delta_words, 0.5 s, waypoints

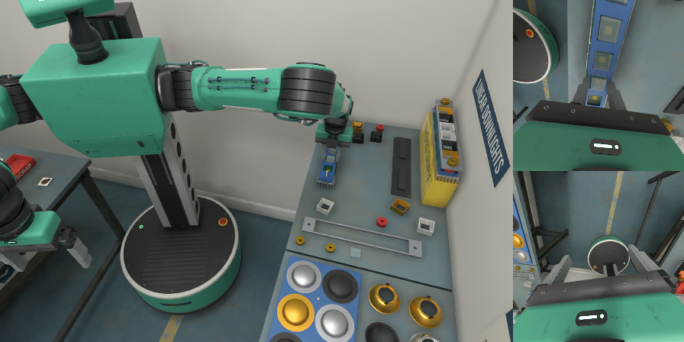R -401 519 291, 0 100 0, -100 0 -3, 110. L 208 789 809, 1 100 -1, 95 -1 -31, 35. Base. Camera 1633, -4 72 69, 100 6 0

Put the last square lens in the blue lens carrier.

R right 0 tipaway 0 L up 17 near 3 open 3
